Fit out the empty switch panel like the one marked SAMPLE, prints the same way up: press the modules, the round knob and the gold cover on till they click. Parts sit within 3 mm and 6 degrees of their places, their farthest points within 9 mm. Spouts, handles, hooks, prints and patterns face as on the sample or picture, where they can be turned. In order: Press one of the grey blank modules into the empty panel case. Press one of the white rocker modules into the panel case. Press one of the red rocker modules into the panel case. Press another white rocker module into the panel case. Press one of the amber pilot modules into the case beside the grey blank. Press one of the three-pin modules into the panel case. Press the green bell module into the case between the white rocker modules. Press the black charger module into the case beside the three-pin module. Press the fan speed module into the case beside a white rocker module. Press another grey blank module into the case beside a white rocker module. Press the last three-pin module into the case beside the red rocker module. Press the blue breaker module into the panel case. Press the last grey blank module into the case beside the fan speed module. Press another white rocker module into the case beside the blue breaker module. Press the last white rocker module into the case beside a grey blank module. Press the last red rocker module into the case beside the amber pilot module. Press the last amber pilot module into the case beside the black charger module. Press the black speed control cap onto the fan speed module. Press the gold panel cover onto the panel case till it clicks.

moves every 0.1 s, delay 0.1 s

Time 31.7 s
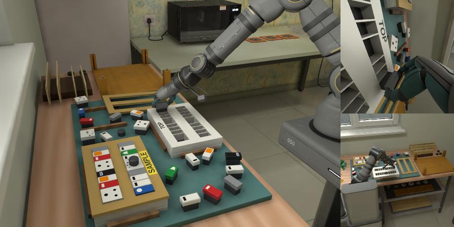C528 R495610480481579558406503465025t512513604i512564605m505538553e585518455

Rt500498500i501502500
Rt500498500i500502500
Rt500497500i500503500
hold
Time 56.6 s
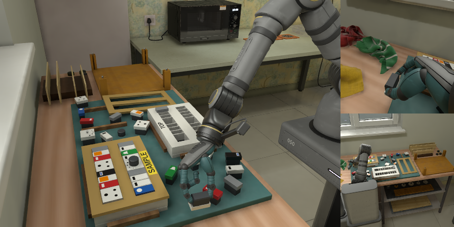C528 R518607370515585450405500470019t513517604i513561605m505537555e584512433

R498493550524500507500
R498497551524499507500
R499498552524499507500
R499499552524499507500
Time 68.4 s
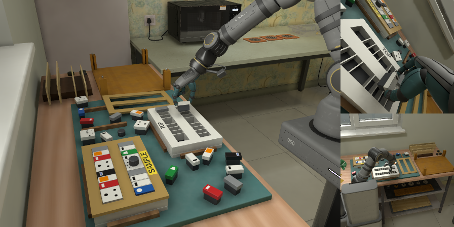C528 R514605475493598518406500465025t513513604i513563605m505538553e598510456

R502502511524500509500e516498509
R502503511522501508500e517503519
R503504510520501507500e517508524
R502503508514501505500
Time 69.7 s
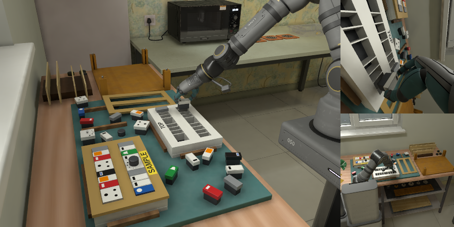C528 R515607481485586549406503466025t513513604i513563605m505538553e603512461

R498503499
R499505500
R500506500
R500507500
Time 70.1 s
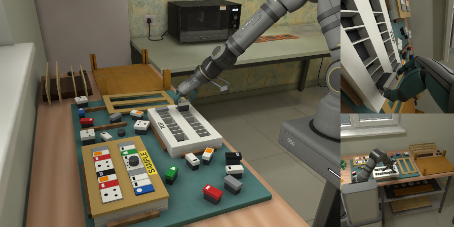C528 R514608480486586549406504466025t513513605i513563605m505538553e601512460

R500508500
R500508500
R499506500
hold
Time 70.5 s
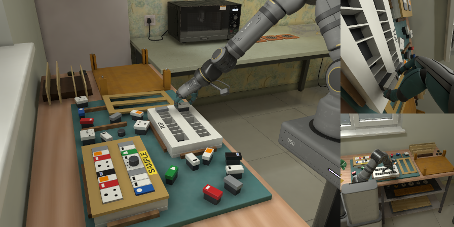C528 R514610481486586549406504466025t513513604i512563605m505538553e601513463

hold
hold
R500503499t503519496i503481495
R500504499t504529493i504472491m500500501
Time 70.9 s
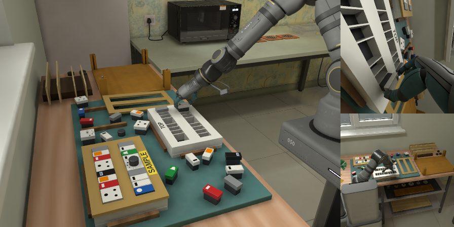C528 R514610481486586549406504466025t512513604i512563605m505538553e601514463

R500505500t504530492i504471490
R499506500t504531491i504470489
R499508500t505532491
R499509500
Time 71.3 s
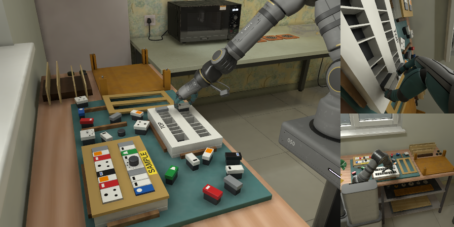C528 R514611481486586550406504467024t513514604i520562606m505538553e601514464

hold
Rt503531491i496469488m500500499
hold
R501505498500498499500t505531491
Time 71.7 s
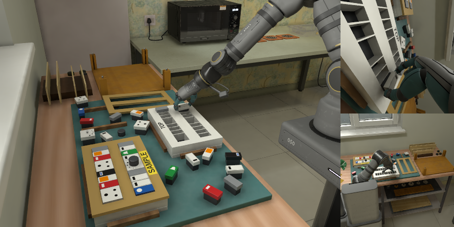C528 R514612480486586549406504467024t512513604i511562605m505538553e600515465

Ri505471490
hold
R499505500
R499508500
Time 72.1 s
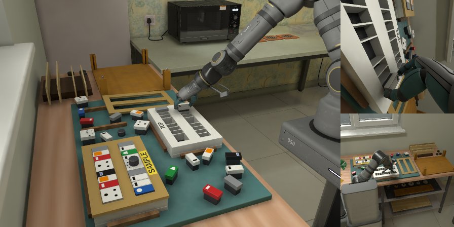C528 R514612480486586550406505466024t513513605i512562605m505538553e600515465

R499510500
R500512500
R500512499
Rt503531491i505470489
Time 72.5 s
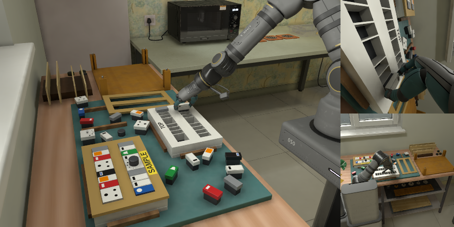C528 R514613480486585550406504466024t511513604i512562605m505538552e600516466

hold
R500510500
hold
hold
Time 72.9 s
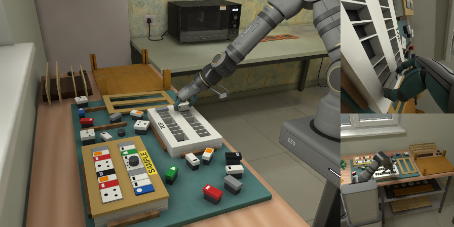C528 R514613481485585550406503467025t513513605i518561605m505538552e601517467

R501507498t502525494i499476492
R501503498t500509499i498492499
R501502498t500499500i500501500
Rt501499500
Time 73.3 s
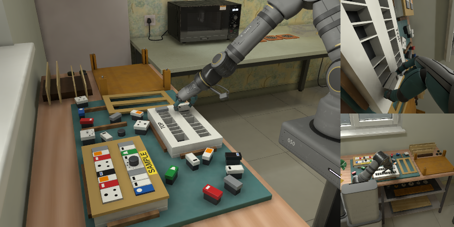C528 R514613480486586550406504466026t512511604i516562605m505538552e601516466

R500501500t501499500i502502500
R500501499t501498500i502502500
R500501499498500499500t500495500i501505501m500500502
R500501499496500498500t500497500i499507500m500499505
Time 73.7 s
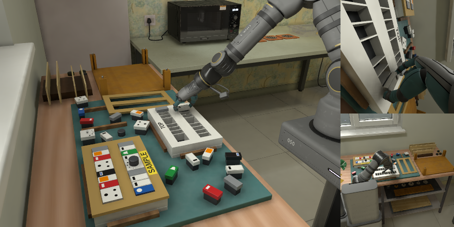C528 R514613481486586549406504466030t513509605i517565605m505538553e601515465

R501500500491500497500t500499500i497508500m500498506
R500498500487500495500t500501500i497508500m500499506
R500495502482500494500i497506500m500500505
R499492502478500494500t500501500i498502500e481493475
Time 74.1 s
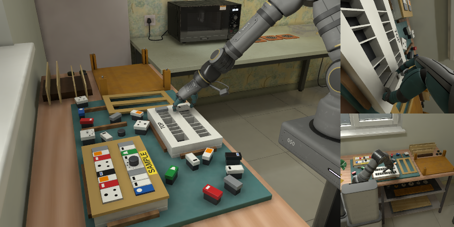C528 R515613480490592538406504466034t513508605i513573606m505536560e598513461

R499489503476501493500t500501500i499497500e483498484
R500490503476501493500i500496500m500500501
R501492503478501492500
R501494502481500493500
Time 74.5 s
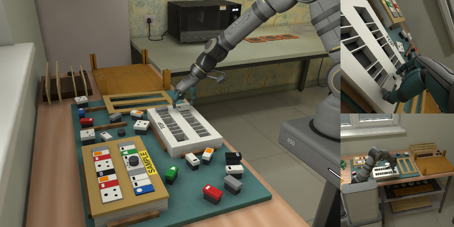C528 R515610481497599514406502466032t513509604i513570606m505536562e593513457

R501495501485500495500
R500497501490500497500
hold
hold
